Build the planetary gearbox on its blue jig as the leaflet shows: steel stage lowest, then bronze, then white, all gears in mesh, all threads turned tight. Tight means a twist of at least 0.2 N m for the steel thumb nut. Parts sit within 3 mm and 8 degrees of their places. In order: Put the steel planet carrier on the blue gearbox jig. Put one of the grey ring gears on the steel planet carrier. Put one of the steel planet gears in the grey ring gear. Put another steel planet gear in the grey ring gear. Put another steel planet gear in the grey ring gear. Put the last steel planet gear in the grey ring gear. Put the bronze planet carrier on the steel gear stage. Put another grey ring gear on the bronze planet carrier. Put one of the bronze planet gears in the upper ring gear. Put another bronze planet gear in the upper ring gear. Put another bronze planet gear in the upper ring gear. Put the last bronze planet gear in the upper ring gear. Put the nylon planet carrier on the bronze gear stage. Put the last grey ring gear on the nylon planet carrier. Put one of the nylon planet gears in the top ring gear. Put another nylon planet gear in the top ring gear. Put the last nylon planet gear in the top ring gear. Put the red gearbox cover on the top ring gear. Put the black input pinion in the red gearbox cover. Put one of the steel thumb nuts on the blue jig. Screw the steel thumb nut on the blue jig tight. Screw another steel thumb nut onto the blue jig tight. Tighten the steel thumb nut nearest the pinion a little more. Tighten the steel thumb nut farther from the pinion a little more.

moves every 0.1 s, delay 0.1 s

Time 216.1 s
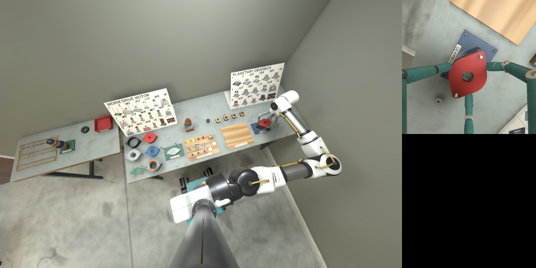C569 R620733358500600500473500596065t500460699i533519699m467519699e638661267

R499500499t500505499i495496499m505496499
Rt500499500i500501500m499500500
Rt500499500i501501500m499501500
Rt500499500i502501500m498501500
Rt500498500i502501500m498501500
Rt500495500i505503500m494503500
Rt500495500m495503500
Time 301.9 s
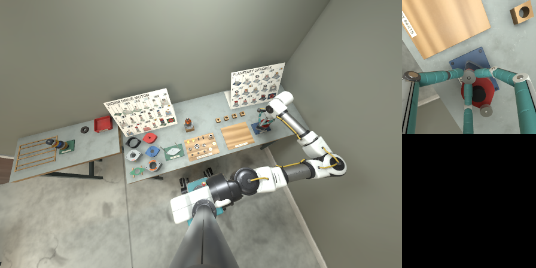C569 R610730354500600500570500571020t500483698i513509698m486506698e638656266

R498499500501575500500
R498499500501572501500
R498499500501553501500
hold
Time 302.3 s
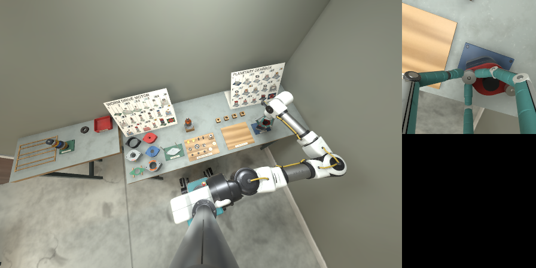C569 R610730354500600500600500498020t500484698i513510699m486507698e638656266

R499499500500513500500
R499499500500504500500
hold
hold
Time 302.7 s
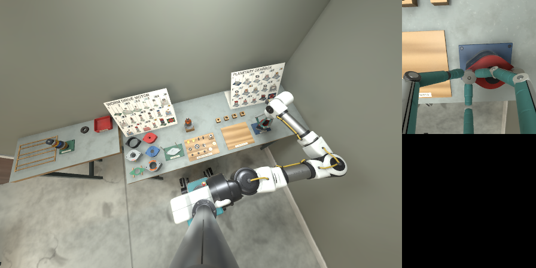C569 R610730354500600500596500471020t500484698i514510699m486507698e638656266

R499498500500477500500t500506499i490493497m510495497
R499497500500454500500t500501500i500500501m500500501e500502501
R499496500500435500500t500499500i501500500m499501500
R499496500501428500500
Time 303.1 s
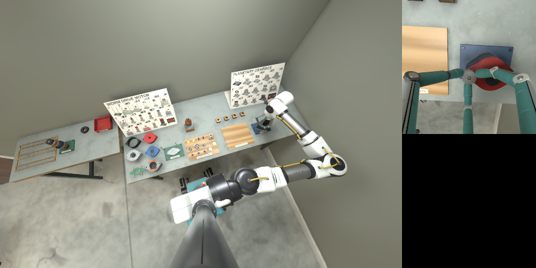C569 R610729354500600500599500489021t500483698i514511699m484507699e638656266

R499496500501426500500i501499499
R499496499500426500500e500500501
R499497499500425500500m503500499e500502501
R499497499500425500500
